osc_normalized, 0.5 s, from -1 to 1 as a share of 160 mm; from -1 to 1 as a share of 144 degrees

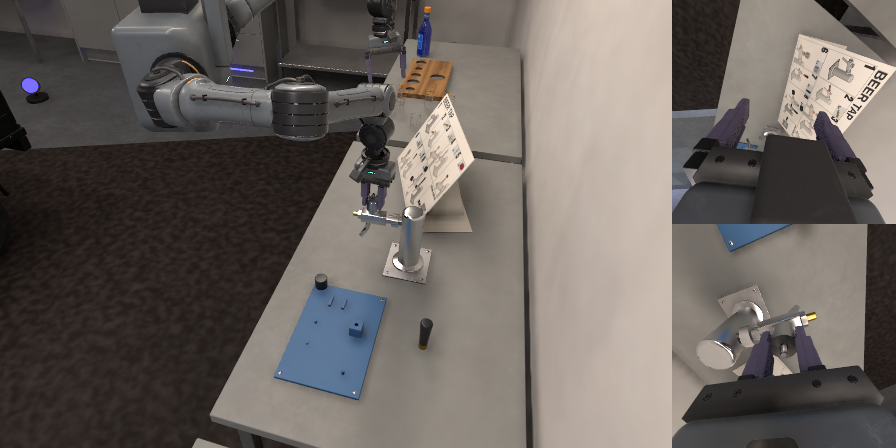R 488 -183 192, 0 0 -100, -92 40 0, 32. L 543 265 352, 12 -11 -99, 99 4 11, 94. Base. Camera 415 -1165 942, -2 76 -64, 100 2 -1

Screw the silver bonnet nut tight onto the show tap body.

[-0.007, 0.003, -0.001, 0.000, 0.000, -0.360, 1.00, 0.000, 0.000, 0.000, 0.000, 0.000, 0.000, -1.00, 0.000, 0.000, 0.000]
